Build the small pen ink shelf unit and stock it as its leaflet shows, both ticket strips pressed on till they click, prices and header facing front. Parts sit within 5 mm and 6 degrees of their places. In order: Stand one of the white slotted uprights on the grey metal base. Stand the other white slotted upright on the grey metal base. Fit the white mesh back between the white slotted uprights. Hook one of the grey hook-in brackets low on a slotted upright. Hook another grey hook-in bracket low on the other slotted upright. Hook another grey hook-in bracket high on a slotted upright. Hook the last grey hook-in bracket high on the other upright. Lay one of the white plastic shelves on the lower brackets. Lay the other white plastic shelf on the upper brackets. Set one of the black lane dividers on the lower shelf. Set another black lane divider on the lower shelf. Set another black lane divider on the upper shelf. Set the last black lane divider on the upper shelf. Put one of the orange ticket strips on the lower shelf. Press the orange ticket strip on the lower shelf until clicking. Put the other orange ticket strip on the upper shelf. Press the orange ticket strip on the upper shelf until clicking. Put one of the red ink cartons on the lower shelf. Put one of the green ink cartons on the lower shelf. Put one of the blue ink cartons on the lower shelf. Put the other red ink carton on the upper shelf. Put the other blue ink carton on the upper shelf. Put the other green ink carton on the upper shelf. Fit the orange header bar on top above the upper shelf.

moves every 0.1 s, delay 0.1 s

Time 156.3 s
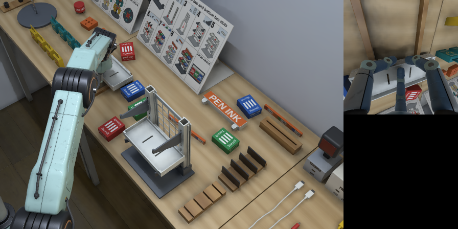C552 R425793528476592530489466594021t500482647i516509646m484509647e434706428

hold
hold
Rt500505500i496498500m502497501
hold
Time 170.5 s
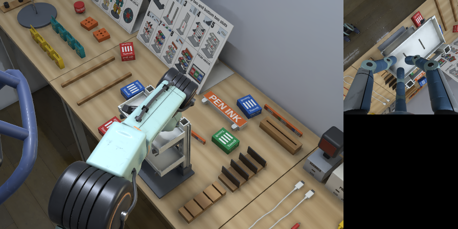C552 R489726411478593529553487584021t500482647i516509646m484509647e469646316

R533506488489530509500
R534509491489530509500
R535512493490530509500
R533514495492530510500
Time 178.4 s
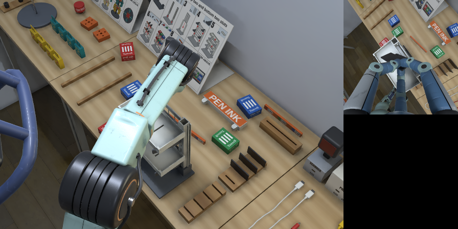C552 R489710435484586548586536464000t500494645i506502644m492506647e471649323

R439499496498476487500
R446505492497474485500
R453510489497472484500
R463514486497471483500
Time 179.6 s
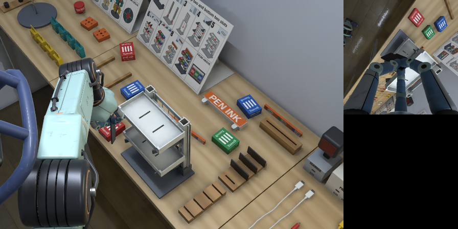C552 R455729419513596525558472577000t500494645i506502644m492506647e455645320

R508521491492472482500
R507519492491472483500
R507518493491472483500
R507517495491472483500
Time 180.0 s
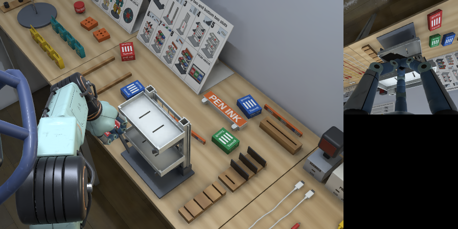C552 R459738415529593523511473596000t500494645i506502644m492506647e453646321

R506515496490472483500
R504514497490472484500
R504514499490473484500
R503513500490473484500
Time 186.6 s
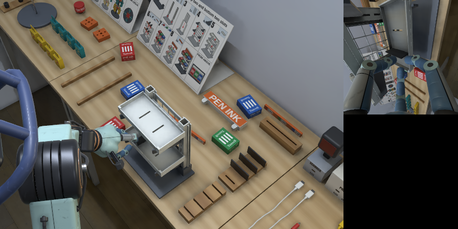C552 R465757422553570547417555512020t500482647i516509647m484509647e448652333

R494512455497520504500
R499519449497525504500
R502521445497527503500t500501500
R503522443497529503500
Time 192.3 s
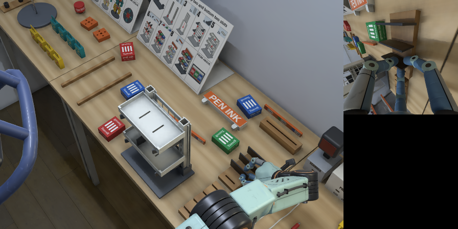C552 R559792414456571555501562421012t500486647i513507647m487507647e524707335

Rt500505500i495497500m505497500
Rt500505500i495497500m505497500
Rt500499500i494497499m500499499
Rt500507496i490495494m511493493
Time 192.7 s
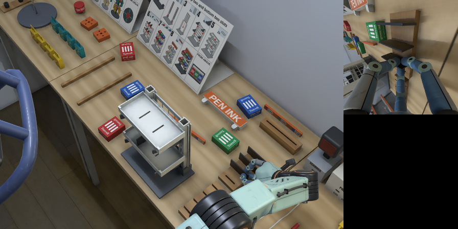C552 R559792414456571555500562421005t500490647i509504648m490506648e524707335

R500501500t500519488i476487481m527485480
Rt500530479i466481465m538479465
Rt500530477i464481462m539478461
hold
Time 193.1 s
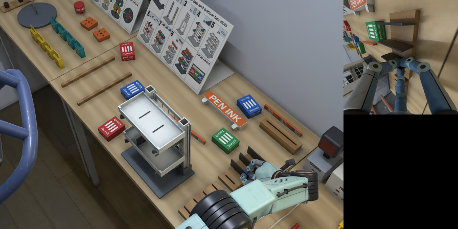C552 R558793414456571555501562421000t500493645i505501645m491505647e524707335

hold
R501491500
R501481500i465481463
R500474500
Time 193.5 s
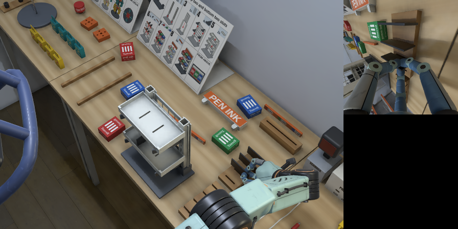C552 R559791414456571555500562421000t500493645i505502645m491505646e524706335

R499473500
R500475500
R500483500
R500491500
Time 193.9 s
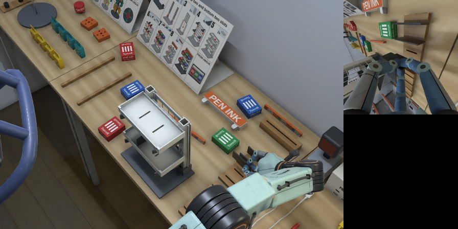C552 R559779413456571555501562421000t500493645i505501645m492505646e522699333

hold
hold
hold
R496490504502498499500
R491480507504496497500
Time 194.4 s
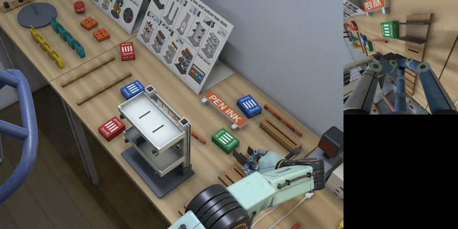C552 R559778413456571555501562421000t500493645i505501645m492505646e521698333

R487474508505495496500
R483468510505494495500
R478460512507492494500
R473453513508491492500
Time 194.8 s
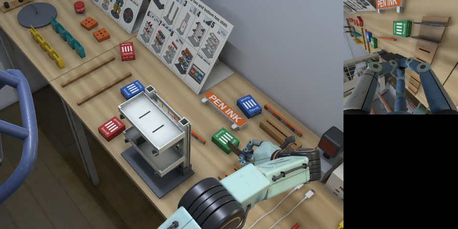C552 R553766417456570557510567426000t500493645i505501645m492505646e517690333

R469450512509490491500
R467449510509489490500
R466452508508489490500
R464451506508489489500
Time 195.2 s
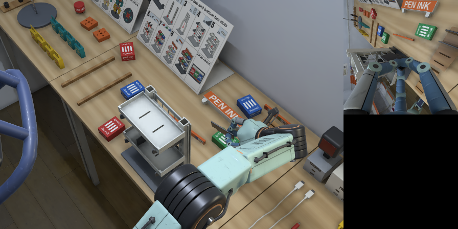C552 R540745422457568560530573438000t500493645i505501645m492505646e506673331

R461451504508489488500
R460454501508489487500
R459455499508489485500
R457455497507488483500
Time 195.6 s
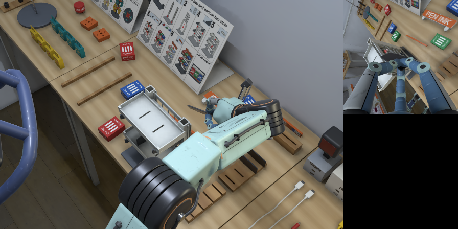C552 R523724424460568561553572454000t500493645i505501645m492505646e491658324

R456457494507488480500
R456459493507487477500
R457462492507487473500
R460468493507487471500
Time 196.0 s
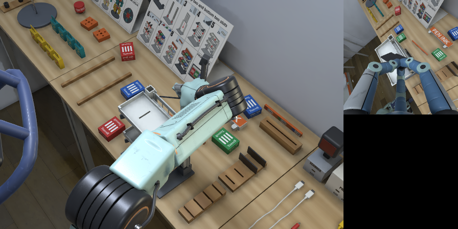C552 R504705422470572563579555474000t500493645i505501645m492505646e473645312

R463475494506485471500
R464483496505483471500
R462496498503481473500
R460508498501478475500
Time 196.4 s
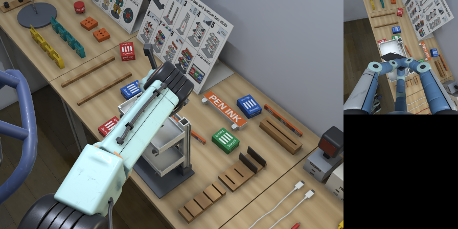C552 R487694419489574566599516498000t500493645i505501645m492505646e461639298

R461520496498476476500
R465528494495476478500
R470534492492475479500
R475537490491475480500
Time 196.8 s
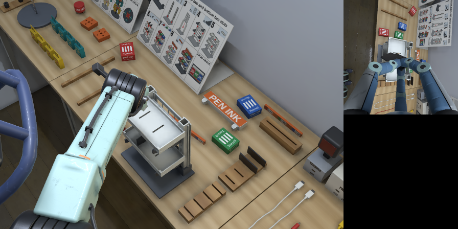C552 R472700417495577563594483528000t500493645i505501645m492505646e458638294

R479539488491475480500
R484538487490475480500
R489536487489475480500
R493535487489475480500
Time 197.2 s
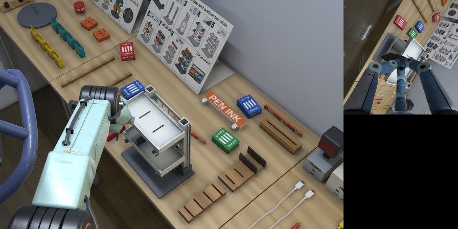C552 R462716412500586552567462563000t500493645i505501645m492505646e458639297

R496532487490475480500
R499530487490475480500
R502528488489475480500
R504526489489475480500
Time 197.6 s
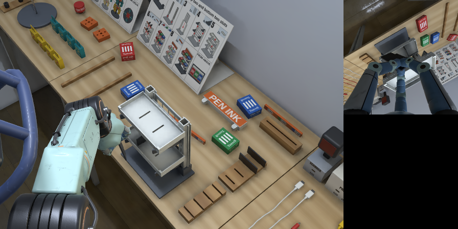C552 R460733405512591539519460590000t500493645i505501645m492505646e457640303

R505523491490475480500
R506521492490475480500
R507519494489474481500
R508517495489474481500
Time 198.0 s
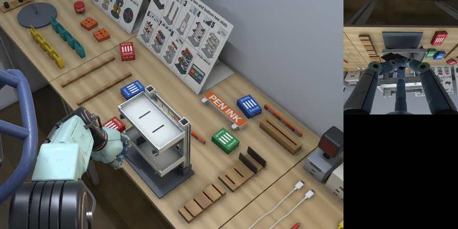C552 R462744401527591532472476593000t500493645i505501645m492505646e456641308

R508515498490475481500
R508514499490475481500
R507512502490474481500
R507512504490474481500
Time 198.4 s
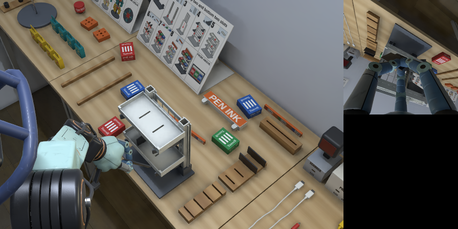C552 R466750400540586531439500579000t500493645i505501645m492505646e454643314

R507511505490474481500
R506510507490474481500
R506510510490474482500
R506510513490475483500
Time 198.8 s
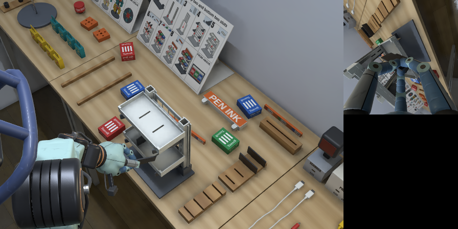C552 R470756403552577538416536541000t500493645i505501645m492505646e452645320

R508510514492479485500
R509509514494483488500
R510507512496490493500
R510504509498495496500
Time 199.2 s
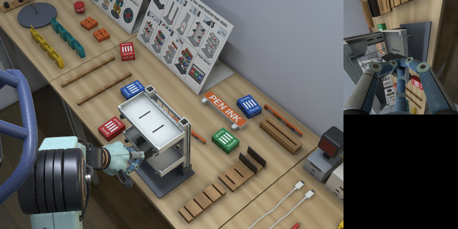C552 R473760409555570546419558508000t500493645i505501645m492505646e452648327

R506501505
hold
R500500499501500500500
hold
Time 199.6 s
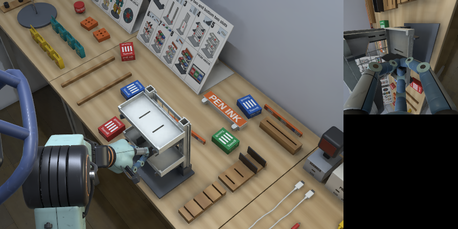C552 R476761412555569547421561503000t500493645i505501645m492505646e453650329

R500500500
R500500501
R504501504501501501500
R508503508502502501500
